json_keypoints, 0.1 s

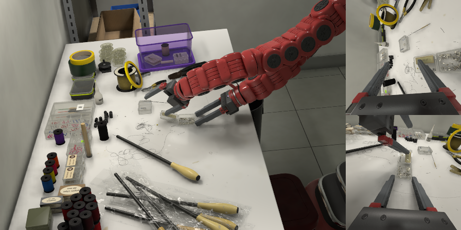R 682 147 13, 88 -6 -48, -7 -100 0, 48. L 814 134 75, 61 -53 -59, -67 6 -74, 80. Camera 727 1808 1047, 2 -85 -52, -100 3 -9
{"right": {"points": [576.4, 153.4, 70.4, 683.9, 180.6, 13.2, 679.4, 112.4, 13.2]}, "left": {"points": [741.5, 197.9, 145.7, 780.7, 137.2, 37.6, 847.7, 131.0, 111.6]}}

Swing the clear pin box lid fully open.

{"right": {"points": [576.5, 153.9, 66.0, 682.7, 176.6, 6.8, 678.6, 117.0, 6.8]}, "left": {"points": [743.8, 197.1, 130.7, 784.0, 136.7, 22.8, 850.6, 131.1, 97.1]}}
